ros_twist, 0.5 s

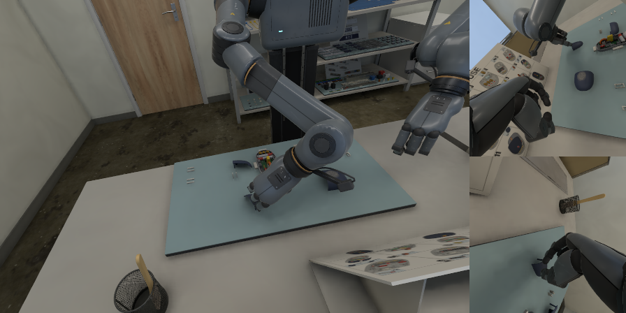R 616 -176 816, -55 -22 -81, 55 -82 -15, 0, tips 17 38 122, 25 62 122, 6 44 75, -13 40 67. L 559 161 876, 0 0 -100, -71 71 0, 3, tips 17 -33 108, 25 -60 109, 6 -44 75, -13 -40 66. Base. Camera 992 -180 1259, -77 -11 -63, -3 99 -14

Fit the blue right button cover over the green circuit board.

right_twist: {linear: {x: -0.005, y: -0.004, z: -0.045}, angular: {x: 0.00, y: 0.00, z: 0.00}}
right_gripper: {position: 0.002}
right_thumb: {thumb_x: 0.000, thumb_y: 0.000, thumb_z: 0.000}
right_index: {index_x: 0.001, index_y: 0.003, index_z: 0.002}
right_middle: {middle_x: 0.000, middle_y: 0.000, middle_z: 0.000}
right_ring: {ring_x: 0.000, ring_y: 0.000, ring_z: 0.000}
left_twist: {linear: {x: 0.000, y: 0.000, z: 0.000}, angular: {x: 0.00, y: 0.00, z: 0.00}}
left_gripper: {position: 0.003}
left_thumb: {thumb_x: 0.000, thumb_y: 0.000, thumb_z: 0.000}
left_index: {index_x: 0.000, index_y: 0.000, index_z: 0.000}
left_middle: {middle_x: 0.000, middle_y: 0.000, middle_z: 0.000}
left_ring: {ring_x: 0.000, ring_y: 0.000, ring_z: 0.000}
cmd_vel: {linear: {x: 0.000, y: 0.000}, angular: {z: 0.000}}
